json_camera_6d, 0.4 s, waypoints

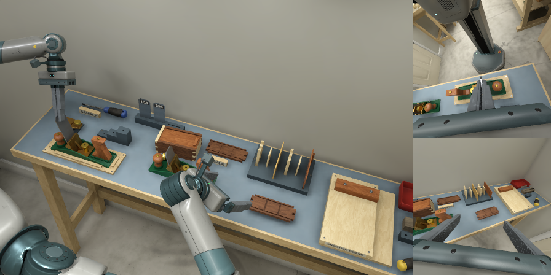R 68 154 1194, 52 12 84, 67 55 -49, 128. L -527 -71 1476, 0 98 20, -92 -8 39, 3. Base. Camera 1200, 4 -69 -72
{"right": {"position": [0.068, 0.154, 1.194], "rotation": [0.529, -0.823, -0.207, 0.669, 0.555, -0.495], "gripper": 0.128}, "left": {"position": [-0.527, -0.071, 1.476], "rotation": [-0.397, 0.185, -0.899, -0.918, -0.079, 0.389], "gripper": 0.003}, "base": [0.000, 0.000, 0.000]}

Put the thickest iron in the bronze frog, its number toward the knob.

{"right": {"position": [0.068, 0.154, 1.194], "rotation": [0.530, -0.823, -0.206, 0.669, 0.555, -0.494], "gripper": 0.128}, "left": {"position": [-0.527, -0.066, 1.475], "rotation": [-0.397, 0.202, -0.895, -0.918, -0.083, 0.388], "gripper": 0.000}, "base": [0.000, 0.000, 0.000]}
